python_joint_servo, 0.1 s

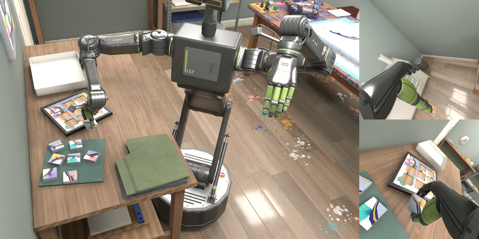R joints 86 67 -103 103 -104 110 -13, 364 -438 869, 1 0 -100, -64 -76 -1, 48, tips 15 15 124, 24 78 125, 7 79 125, -10 43 57, -22 41 52. L joints 129 50 -84 81 90 -98 32, 498 298 1295, 0 0 -100, -100 0 0, 96, tips 15 12 123, 21 -106 124, 4 -106 125, -13 -107 122, -28 -104 102. Torso joints 406. Base. Camera 1339 241 1871, -74 -19 -65, -30 95 6
right.servo_j([1.493, 1.171, -1.795, 1.806, -1.816, 1.912, -0.219])
right.gripper.move(0.048)
right.move_thumb(0.015, 0.015, 0.124)
right.move_index(0.024, 0.078, 0.125)
right.move_middle(0.007, 0.079, 0.125)
right.move_ring(-0.010, 0.043, 0.057)
right.move_little(-0.022, 0.041, 0.052)
left.servo_j([2.254, 0.869, -1.466, 1.420, 1.575, -1.706, 0.553])
left.gripper.move(0.096)
left.move_thumb(0.015, 0.012, 0.123)
left.move_index(0.021, -0.106, 0.124)
left.move_middle(0.004, -0.106, 0.125)
left.move_ring(-0.013, -0.107, 0.122)
left.move_little(-0.028, -0.104, 0.102)
torso.move(0.406)
base.move(0.000, 0.000, 0.000)

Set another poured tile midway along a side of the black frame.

right.servo_j([1.472, 1.204, -1.761, 1.723, -1.704, 1.933, -0.074])
right.gripper.move(0.034)
right.move_thumb(0.016, 0.024, 0.123)
right.move_index(0.023, 0.075, 0.125)
right.move_middle(0.007, 0.074, 0.125)
right.move_little(-0.022, 0.042, 0.052)
